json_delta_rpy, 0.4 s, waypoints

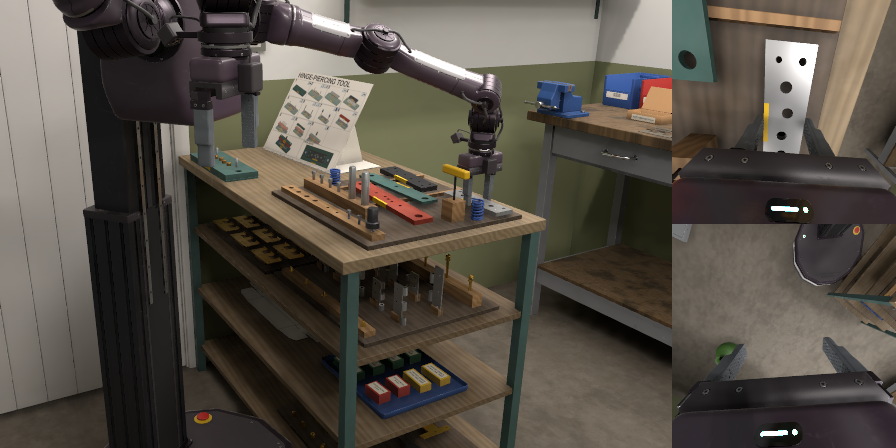R 341 -369 1156, 0 0 -100, 0 100 0, 110. L 555 539 852, 0 1 -100, 64 77 1, 56. Base. Camera 781 -1169 1361, -32 89 -33, 94 34 1

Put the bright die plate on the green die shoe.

{"right": {"position": {"x": -2.4, "y": -0.6, "z": 0.5}, "rotation": {"roll": 0.0, "pitch": -0.1, "yaw": 0.0}}, "left": {"position": {"x": -44.2, "y": 5.2, "z": 50.7}, "rotation": {"roll": -0.1, "pitch": -0.2, "yaw": 0.1}, "grip": 0.42}, "base": {"forward": 0.1, "left": 0.0, "turn_left": 0.0}}
